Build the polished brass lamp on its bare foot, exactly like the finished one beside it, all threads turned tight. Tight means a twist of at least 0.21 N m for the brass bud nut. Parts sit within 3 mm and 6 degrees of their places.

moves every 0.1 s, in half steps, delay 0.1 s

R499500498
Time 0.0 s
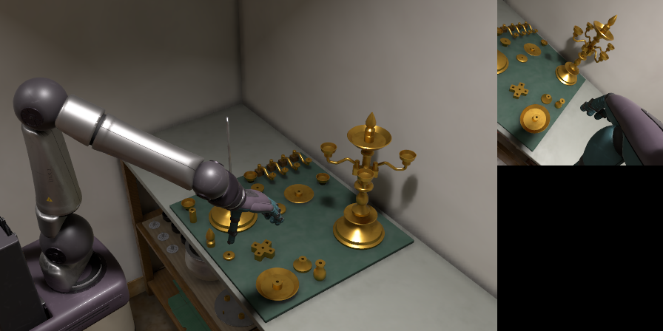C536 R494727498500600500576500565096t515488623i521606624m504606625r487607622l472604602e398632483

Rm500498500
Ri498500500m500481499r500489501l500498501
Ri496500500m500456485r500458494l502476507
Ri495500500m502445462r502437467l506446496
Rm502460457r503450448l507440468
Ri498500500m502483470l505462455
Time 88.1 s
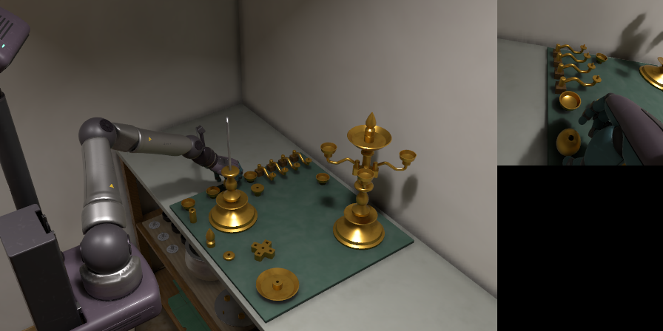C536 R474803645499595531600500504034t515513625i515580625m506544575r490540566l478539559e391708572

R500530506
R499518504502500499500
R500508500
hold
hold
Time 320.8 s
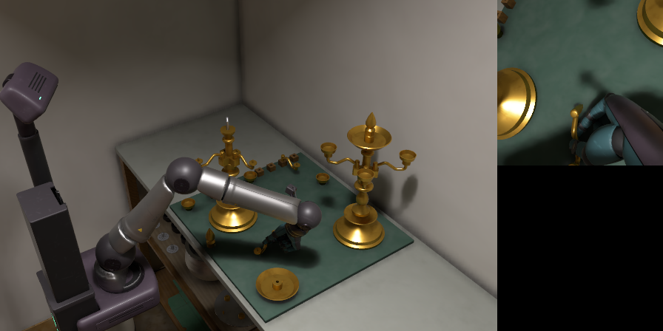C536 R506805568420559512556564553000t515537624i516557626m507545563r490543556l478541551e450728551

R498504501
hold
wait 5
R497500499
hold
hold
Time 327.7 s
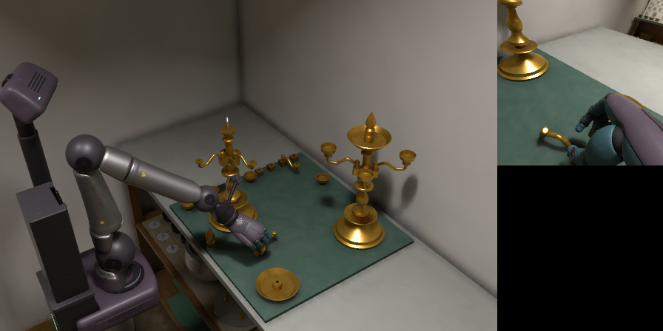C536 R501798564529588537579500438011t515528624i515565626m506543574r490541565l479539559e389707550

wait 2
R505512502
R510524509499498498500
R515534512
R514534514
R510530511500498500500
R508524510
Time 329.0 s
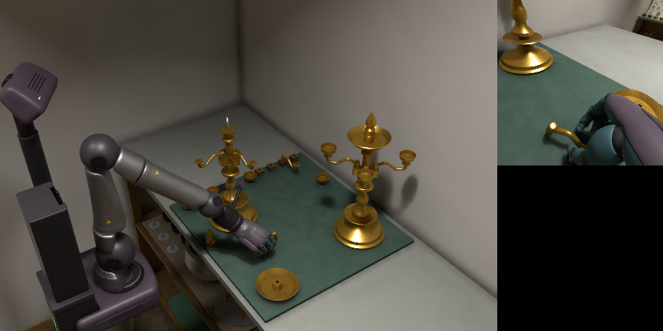C536 R504806567529588537580500440011t515528624i515565626m506543574r490541565l479539559e397707551

hold
Rt500506500i500494500
hold
Ri500494500
Rt500505500i501494500
Rt500505500i501494500
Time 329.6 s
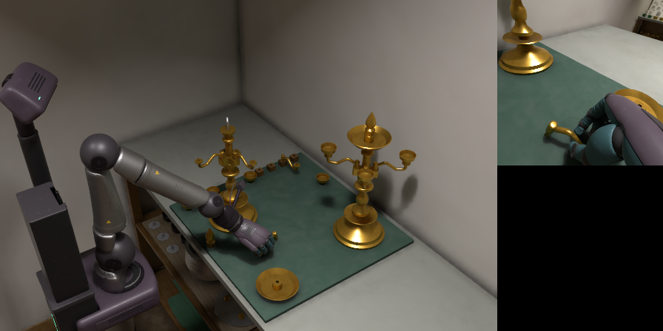C536 R504806567529588537580500440002t515534625i516559626m506543574r490541565l479539559e398707551

Rt500505500i501493500
Rt500503499i500495499
Rt501507497i501492496m500500498r500500498l500500498
Rt501508497m501500497r500500497
Rt501511497i502491497m501500497l501500497
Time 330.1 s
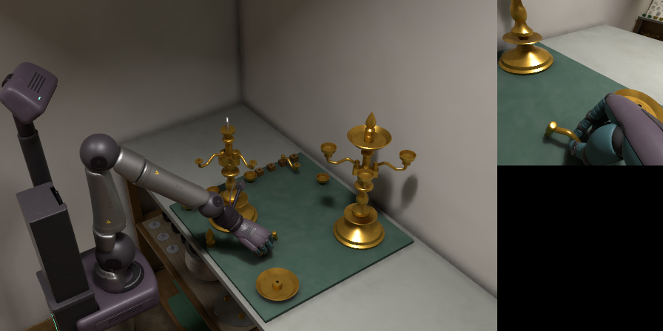C536 R504806567529588537580500440000t515535625i516555626m506543573r490541564l478539558e398707551

Rm500500497r500500497
Rm500500497r500500497l501501498
Ri501490497m500500497l500500498
Rm500500497r500500497l500500498
hold
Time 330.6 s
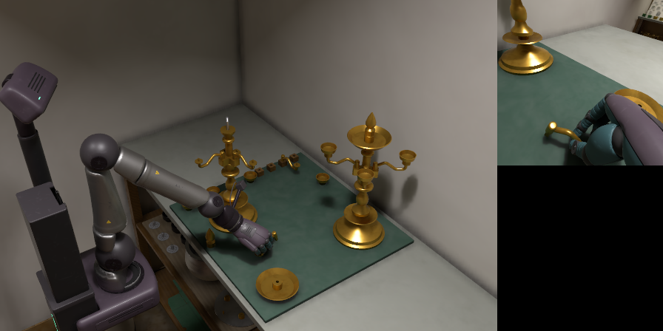C536 R504806567529588537580500440000t515536625i516556626m506543568r490541560l479540555e398707551

Rm500500497r499501498l500501498
R501492497
R502486495502500499500
R504482488505498502500
R508480482508496504500
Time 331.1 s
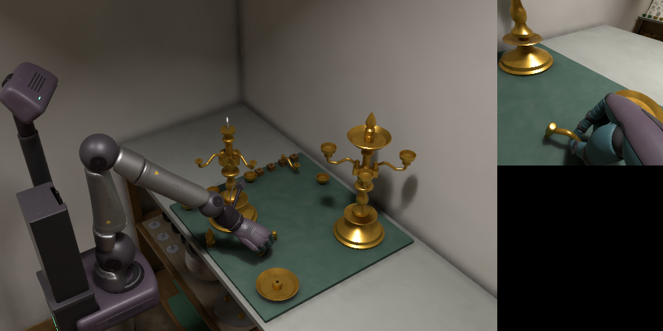C536 R504805567529588538580500440000t514536625i516555626m506543565r490541558l478541553e397707550

R513482476509494507500
R517482477511490507500
R519484483509484507500
R524484489506474506500
R527482497501466504500
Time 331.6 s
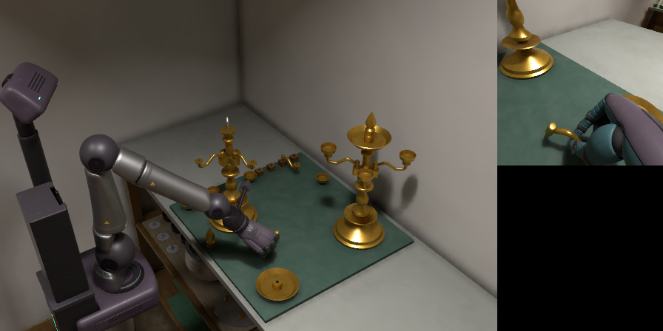C536 R507802563522587544583507444000t514536625i516555626m506543565r490541558l478541553e398707550

R529480504499458503500
R531480510496454499500e537506468
R532480512496450499500t503509497m500501499r500501499
R532480512493450498500
R531478515492448496500
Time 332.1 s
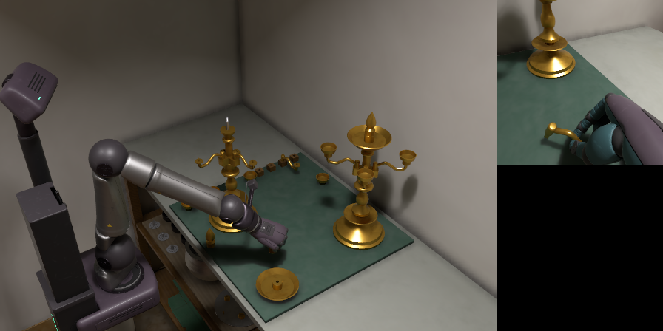C536 R512799564507588547595508470000t515536625i516555626m506544564r490542557l478541553e404708545

R529480517492448496500
R529480517492450496500
R529482515492450494500
R529482515492450494500
R529482517493450492500
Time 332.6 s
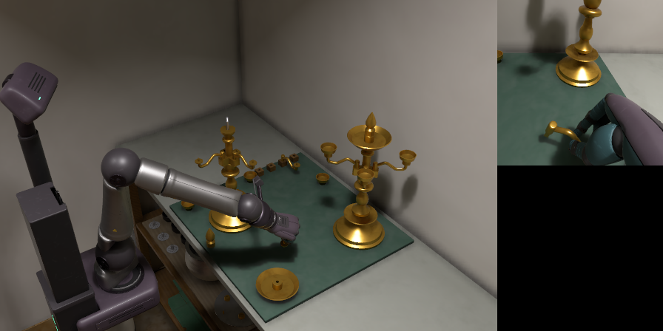C536 R518795567494591542600505504000t515536625i516555626m506544564r490542557l478541552e413710538

R528482518494450494500
R526484518494454494500
R523484517495456493500
R521486516495460493500
R517486513497466492500
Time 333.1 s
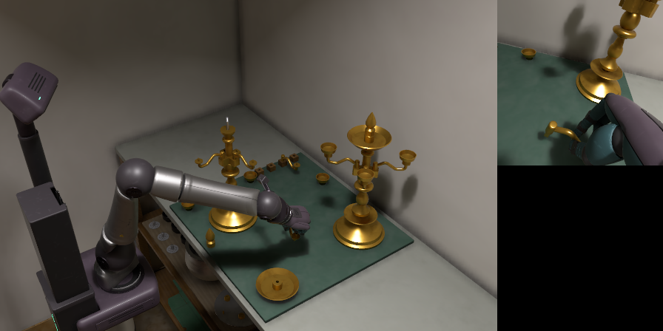C536 R523793571485593534594502535000t516536625i516555626m506544564r490542557l478541552e423714532

R514488510498474494500
R509492507499482496500
R506494504499488496500
hold
hold
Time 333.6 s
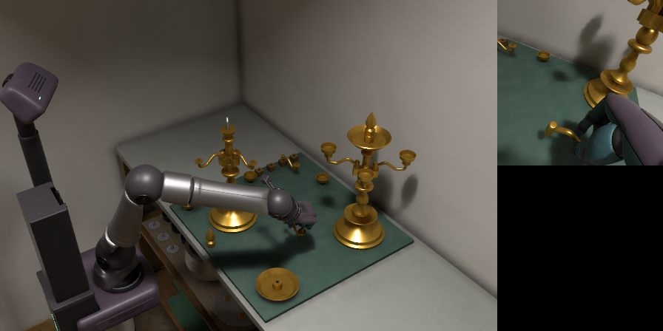C536 R526791572483594530587500550000t516536625i516555626m506544564r490542557l478541552e428717529

hold
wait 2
R497490499e500492500
R497480499e500482500
R497468499e500470500
R497456499e500458500
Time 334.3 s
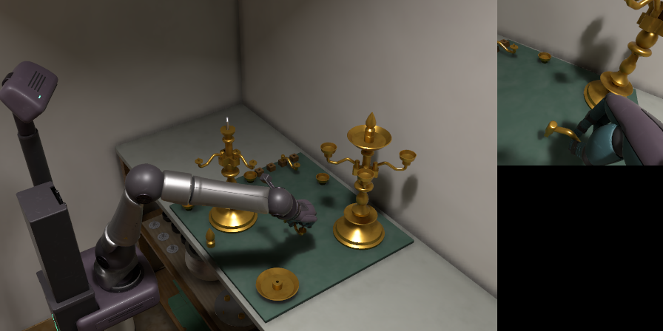C536 R526789572484594530587499550000t516536625i516555626m506544564r490542557l478541552e428717529

R498444501e500450500
R498432501e499444503
R498430501e499442503
R497434499e499442503
R497440499t501509498e500442500
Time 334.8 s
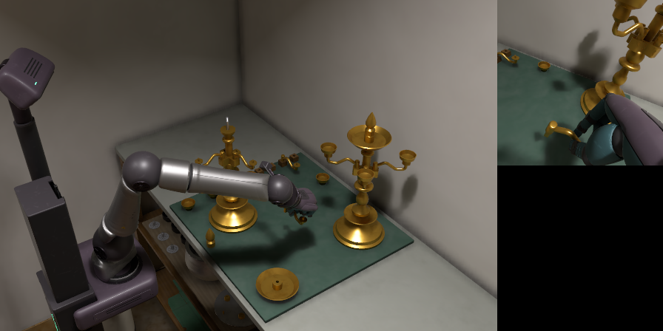C536 R526778572484594530587499550000t516536625i516555626m506544564r490542557l478541552e428707529

R497442499e500442500
R497440499e500442500
R497438499e500442500
R497440499e500442500
R497440499e500442500
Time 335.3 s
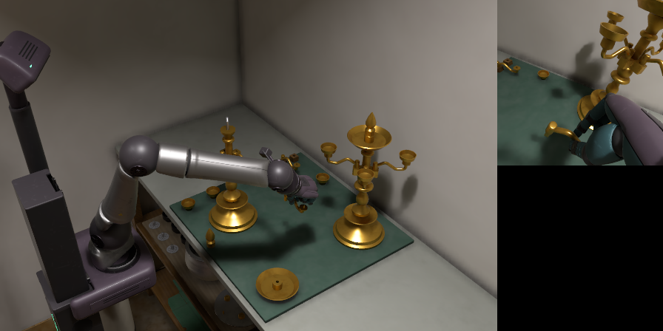C536 R526767572484594530587499550000t515536625i516555626m506544564r490542557l478541552e428696529

R497442499e502442499
R496440501e502442499
R496440501e500442500
R496438499e500442500
R497438499e500442500
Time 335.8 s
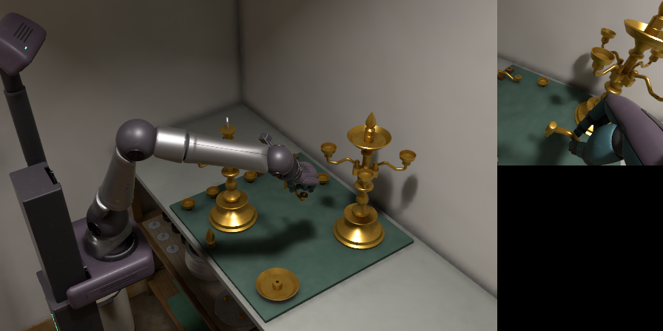C536 R526755572483594530587499550000t515536625i516555626m506544564r490542557l478541552e428684529

R497438499e500442500
R497442499e503444501
R497444499e503444501
R497442499e502444499
R497440499e502444499
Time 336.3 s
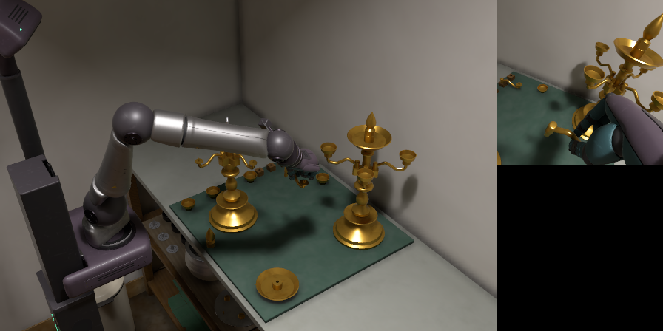C536 R526744572483594530586499550000t515536625i516555626m506544564r490542557l478541552e428673529

R497440499e500444500
R497444499e502444499
R496450501e504444499
R496460501e506450498
R497472499e504464499
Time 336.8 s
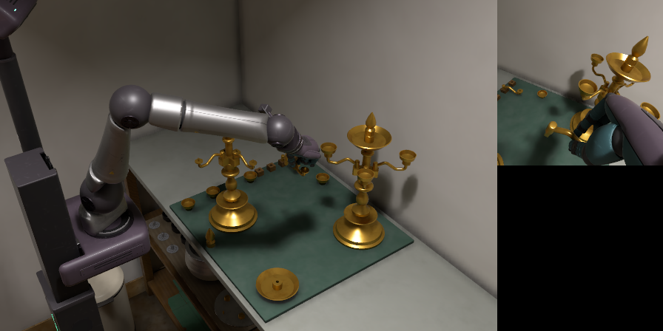C536 R526734572483594530587499550000t515536625i516555626m506544564r490542557l478541552e428662529

R497484499e502482499
hold
hold
R492494507500492500500
R489496517500484500500
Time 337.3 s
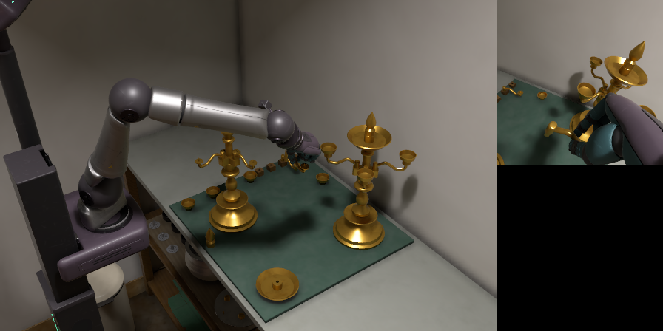C536 R526731572483594530586499550000t515536625i516555626m506544564r490542557l478541552e429658529

R481496530497472499500
R477498542497462497500
R471496555496450495500
R466498565498442494500
R460498574498434494500
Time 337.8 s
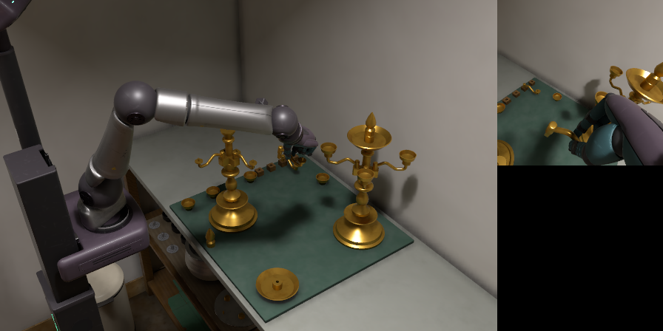C536 R522731579479595524573499568000t515536625i516555626m506544564r490542557l478541552e431659528

R459496576498430494500
R457496577498428494500
R455496577500428494500
R455498577500430494500
R455498577502430493500
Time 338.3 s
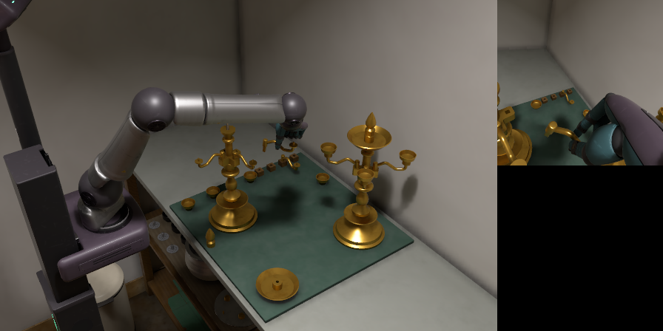C536 R514731594475596511533498594000t515536625i516555626m506544564r490542557l478541552e440664529

R455498577502430493500
R456498579502428495500
R455498577502428495500
R455498577502428495500
R455498576504430494500
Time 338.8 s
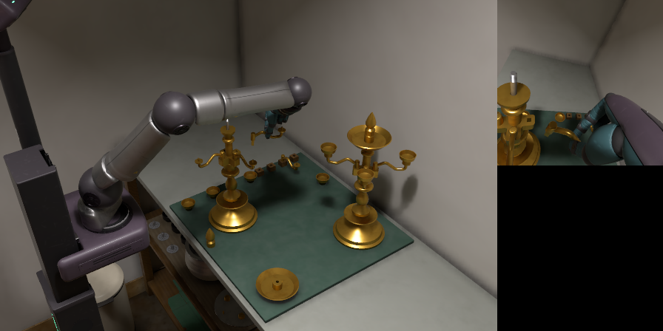C536 R506731609476597500485497599000t515536625i516555626m506544564r490542557l478541552e451670535

R457498575504432494500
R458500566504438494500
R460504555503444497500
R458510536503456497500
R457516517504466499500
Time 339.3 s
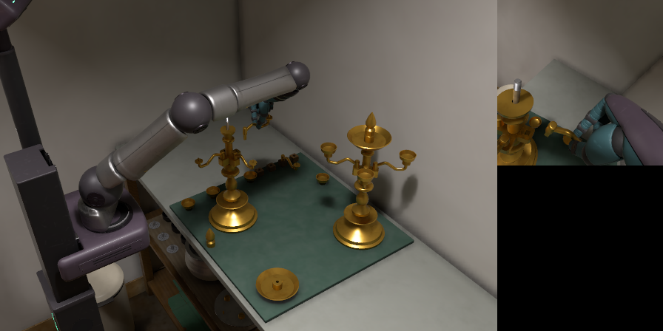C536 R498732623482598492442496582000t515536625i516555626m506544564r490542557l478541552e460678548

R458520500502478499500
R464520489
R476514487
R487508492
Rt501510497
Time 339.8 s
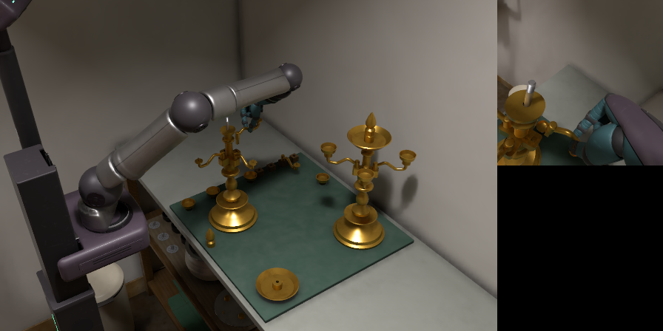C536 R492736622483598491435495576000t515536625i516555626m506544564r490542557l478541552e459677547

hold
hold
R497498491499500498500
R496500482497500497500
R496504478496502495500
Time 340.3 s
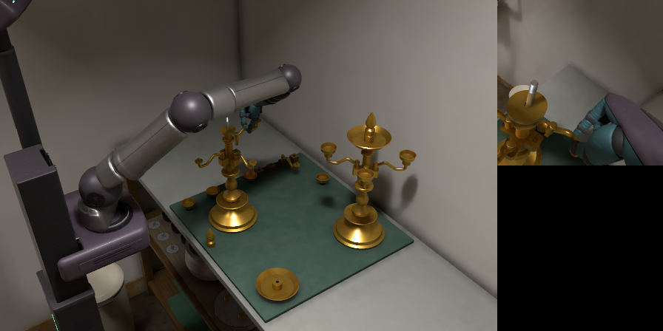C536 R492736622483598491435496576000t515536625i516555626m506544564r490542557l478541552e459677547

R496508478496502495500
R497512484497502497500
R497512491
hold
R499504496
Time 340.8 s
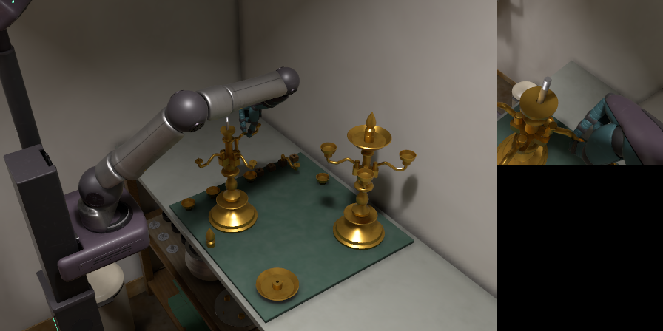C536 R491738619485598489435499576000t515536625i516555626m506544564r490542557l478541552e457675545

hold
hold
R497498499
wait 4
R497498497
hold
hold
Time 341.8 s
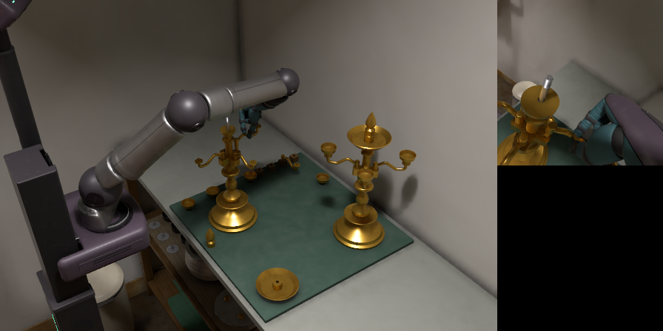C536 R491739618485598489435499576000t515536625i516555626m506544564r490542557l478541552e457675545

hold
R497498499
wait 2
R497500499
R498502501
R498506501
R497506499
R497504499
hold
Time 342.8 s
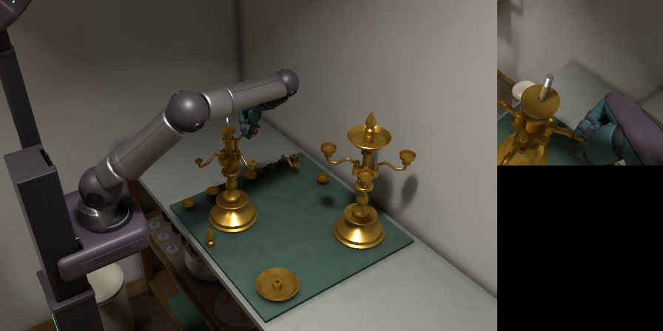C536 R491739618485598489435499576000t515536625i516555626m506544564r490542557l478541552e457675545

hold
R497500499
hold
hold
R499500496
